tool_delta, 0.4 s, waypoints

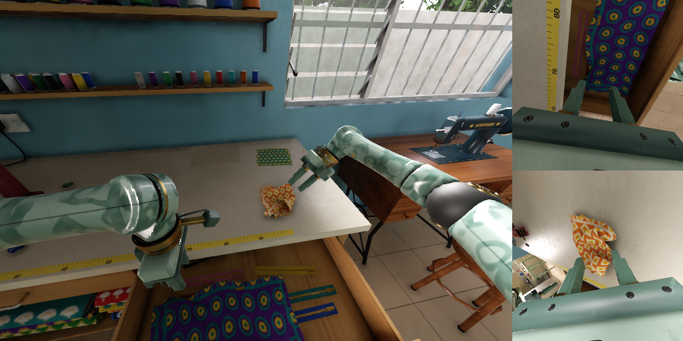R 144 388 464, -65 75 -12, 74 66 13, 45. L -158 382 172, 1 100 0, 17 0 -98, 40. Base. Head -10 35. Camera 587, 0 57 82, 100 0 0

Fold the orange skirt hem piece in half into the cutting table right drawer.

R490477485470501500523 L500500500 B500500500 E499500
